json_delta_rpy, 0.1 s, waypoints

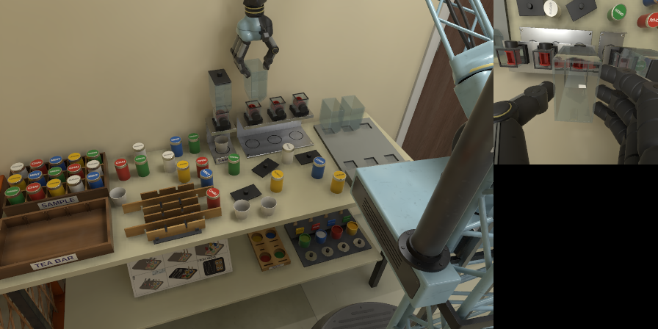R 772 336 350, 0 -4 -100, -11 99 -4, 53, tips 0 -39 176, 30 37 178, 0 37 178, -30 37 178. Base. Camera -402 600 962, 73 -15 -66, -19 -98 1

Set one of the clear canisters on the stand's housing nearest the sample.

{"arm": {"position": {"x": -0.7, "y": 0.4, "z": -2.2}, "rotation": {"roll": 0.0, "pitch": 0.0, "yaw": -0.1}, "grip": 0.25, "thumb": {"thumb_x": 0.0, "thumb_y": 12.0, "thumb_z": -2.1}, "index": {"index_x": 0.0, "index_y": -6.9, "index_z": -1.1}, "middle": {"middle_x": 0.0, "middle_y": -6.9, "middle_z": -1.1}, "ring": {"ring_x": 0.0, "ring_y": -7.0, "ring_z": -1.1}}, "base": {"forward": 0.6, "left": 0.0, "turn_left": 0.0}}
